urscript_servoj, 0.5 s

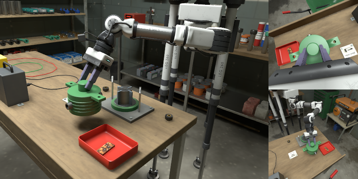R joints -22 100 85 97 103 71 -49, 808 -300 161, 46 -28 -84, -50 -87 2, 41. Torso joints 619. Base. Camera 1417 101 455, -86 -31 -40, -36 93 5
servoj([-0.3892, 1.7515, 1.4755, 1.6919, 1.7918, 1.2384, -0.8590])
rq_move(160)
set_torso([0.619])
set_base([0.000, 0.000, 0.0000])

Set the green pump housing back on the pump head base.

servoj([-0.5999, 1.8420, 1.3118, 2.0491, 1.6956, 1.3375, -1.0186])
rq_move(194)
